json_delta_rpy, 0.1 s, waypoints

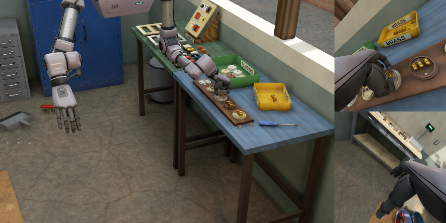R 592 -425 999, 0 0 -100, 100 0 0, 96, tips 15 -12 123, 26 105 124, 5 106 125, -16 106 122, -40 102 103. L 346 393 802, 0 0 -100, 10 -99 0, 3, tips 15 -34 108, 22 -59 111, 5 -44 67, -11 -40 59, -27 -38 54. Base. Camera 1955 -669 1820, -78 36 -50, 42 91 0

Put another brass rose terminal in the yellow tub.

{"right": {"position": {"x": 0.0, "y": 0.3, "z": -0.7}}, "left": {"position": {"x": 14.9, "y": 22.6, "z": 32.4}, "rotation": {"roll": 0.0, "pitch": 0.0, "yaw": -4.5}, "grip": 0.00, "thumb": {"thumb_x": 4.0, "thumb_y": -19.7, "thumb_z": -11.7}, "index": {"index_x": -2.0, "index_y": 22.1, "index_z": -17.0}, "middle": {"middle_x": 0.0, "middle_y": -0.5, "middle_z": -3.5}, "ring": {"ring_x": 0.0, "ring_y": -1.3, "ring_z": -2.1}, "little": {"little_x": 0.0, "little_y": -1.1, "little_z": -1.9}}, "base": {"forward": 0.0, "left": 0.1, "turn_left": 0.0}}
